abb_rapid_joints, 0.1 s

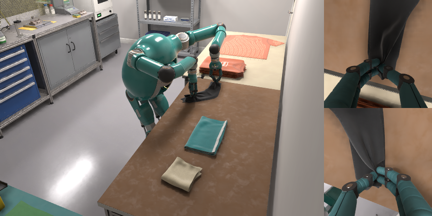R joints 110 41 -77 121 85 -93 137, 380 -24 868, 12 -9 -99, 84 -53 15, 0, tips 0 -9 146, 12 5 147, -12 4 147. L joints 96 91 -74 139 -96 79 -81, 384 268 866, 13 6 -99, -88 -44 -14, 0, tips 0 9 146, 12 -4 147, -12 -4 147. Torso joints 405. Base. Camera 1286 -1294 1738, -58 62 -53, 74 67 -3
T_ROB_R: MoveAbsJ [110.3,40.7,-76.9,121.1,84.9,-92.7,136.6], vmax, fine, tool0;
T_ROB_R: g_MoveTo 0.0;
T_ROB_R: Set_thumb [0.0,-8.8,146.2];
T_ROB_R: Set_index [11.5,4.9,146.8];
T_ROB_R: Set_middle [-11.5,4.3,146.8];
T_ROB_L: MoveAbsJ [96.2,91.3,-74.2,138.6,-96.1,79.1,-81.5], vmax, fine, tool0;
T_ROB_L: g_MoveTo 0.0;
T_ROB_L: Set_thumb [0.0,9.2,146.2];
T_ROB_L: Set_index [11.5,-3.9,147.1];
T_ROB_L: Set_middle [-11.5,-3.9,146.6];
Set_torso [404.7];
Set_base [0.0,0.0,0.0];

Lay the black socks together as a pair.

T_ROB_R: MoveAbsJ [109.2,39.8,-77.8,122.9,83.5,-92.4,139.2], vmax, fine, tool0;
T_ROB_R: Set_thumb [0.0,12.6,134.8];
T_ROB_R: Set_index [11.5,-10.8,139.0];
T_ROB_R: Set_middle [-11.5,-11.0,139.2];
T_ROB_L: MoveAbsJ [94.4,91.9,-74.9,140.9,-98.4,77.9,-79.8], vmax, fine, tool0;
T_ROB_L: Set_thumb [0.0,-12.5,134.7];
T_ROB_L: Set_index [11.5,12.7,138.4];
T_ROB_L: Set_middle [-11.5,11.9,139.0];
Set_base [0.0,-0.2,0.0];
